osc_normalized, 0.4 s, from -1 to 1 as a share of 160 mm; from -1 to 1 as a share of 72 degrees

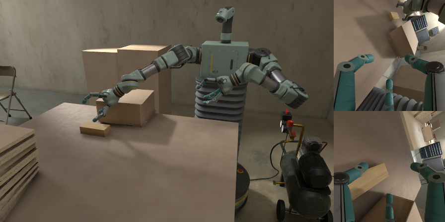R 654 -571 119, 26 -76 -60, -75 -55 37, 106, tips 0 -61 147, 53 31 147, -53 31 147. L 459 -59 182, 8 -85 -53, 4 -53 85, 78, tips 0 47 147, 41 -23 147, -41 -24 147. Camera 1561 85 570, -88 -27 -39, -29 96 -1

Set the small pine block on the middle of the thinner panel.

[0.042, -0.051, -0.117, 0.042, -0.010, -0.086, -0.49, 0.000, 0.000, 0.000, 0.000, 0.000, 0.000, 0.000, 0.000, 0.000, 0.000, -0.002, 0.000, 0.000, 0.000, 0.000, -0.09, 0.000, 0.000, 0.000, 0.000, 0.000, 0.000, 0.000, 0.000, 0.000]
